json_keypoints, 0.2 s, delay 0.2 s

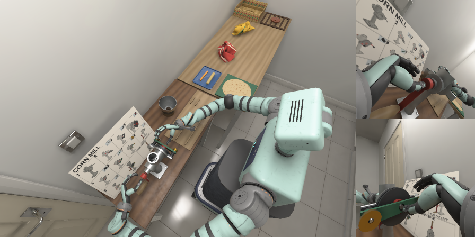R 494 149 191, -5 95 -31, 76 24 61, 52, tips 13 7 104, 18 72 105, 3 72 105. L 489 367 168, -24 -97 0, -97 24 -1, 24, tips 13 -21 104, 17 -58 105, 3 -58 105. Base. Camera 244 391 982, 27 -43 -86, -85 -53 0
{"right": {"points": [499.5, 35.5, 228.5, 466.7, 140.6, 168.9, 521.0, 157.8, 212.5], "thumb": [12.7, 7.2, 104.5], "index": [17.7, 71.5, 104.9], "middle": [3.4, 71.6, 105.2]}, "left": {"points": [516.8, 483.6, 168.2, 466.9, 372.3, 168.1, 510.1, 361.8, 168.3], "thumb": [12.8, -20.8, 104.5], "index": [17.3, -57.8, 105.1], "middle": [3.3, -58.1, 104.8]}, "base": [0.0, 0.0, 0.000]}

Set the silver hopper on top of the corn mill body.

{"right": {"points": [499.8, 31.7, 227.8, 469.3, 137.7, 170.2, 519.1, 153.3, 210.1], "thumb": [12.7, 12.2, 104.5], "index": [17.7, 65.5, 104.9], "middle": [3.4, 66.6, 105.3]}, "left": {"points": [516.0, 487.9, 168.8, 463.1, 377.2, 167.9, 512.2, 365.3, 168.0], "thumb": [12.8, -15.8, 104.5], "index": [17.3, -62.8, 105.1], "middle": [3.3, -63.1, 104.7]}}
